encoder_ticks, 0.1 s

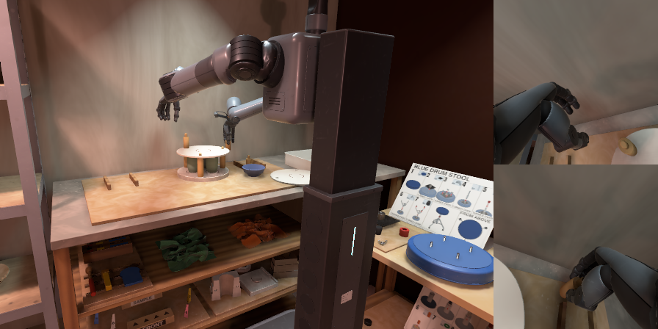R joints 72 23 -86 58 44 -61 88, 745 -67 944, 1 0 -100, 94 -34 1, 19, tips 17 28 123, 25 63 125, 6 65 125, -14 58 121. L joints 62 40 -52 70 38 -72 60, 768 228 1075, 2 1 -100, -94 -34 -2, 49, tips 17 -14 123, 27 -80 124, 6 -79 124, -16 -80 121. Torso joints 757. Base. Camera -696 681 1240, 83 -50 -25, -51 -86 2
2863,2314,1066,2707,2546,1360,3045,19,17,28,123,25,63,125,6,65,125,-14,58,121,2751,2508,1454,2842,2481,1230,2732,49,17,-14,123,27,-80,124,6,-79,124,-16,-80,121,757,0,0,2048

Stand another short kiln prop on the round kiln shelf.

2894,2374,1099,2824,2561,1291,3036,4,20,49,117,24,50,121,6,58,123,-14,58,121,2750,2508,1453,2842,2480,1231,2733,49,17,-14,123,26,-80,124,6,-80,124,-16,-80,121,758,0,0,2048
